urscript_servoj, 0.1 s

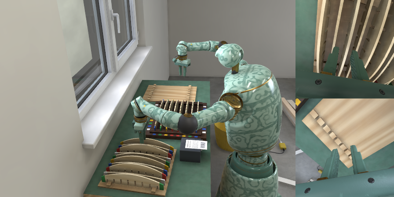R joints 136 51 -114 84 -108 111 -86, 589 -347 181, 0 0 -100, 98 -18 0, 25. L joints 132 70 -112 93 134 -111 69, 528 451 120, -2 1 -100, -21 98 1, 25. Torso joints 164. Base. Camera -97 1543 1001, 42 -79 -45, -90 -44 -6
servoj([2.3765, 0.8825, -1.9811, 1.4612, -1.8899, 1.9441, -1.5008]) # right
rq_move(197) # right
servoj([2.3004, 1.2246, -1.9616, 1.6246, 2.3368, -1.9396, 1.2128]) # left
rq_move(197) # left
set_torso([0.164])
set_base([0.000, 0.000, 0.0000])

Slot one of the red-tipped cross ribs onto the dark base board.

servoj([2.2283, 1.2444, -1.9570, 1.6386, 2.2576, -1.8491, 1.1659]) # left
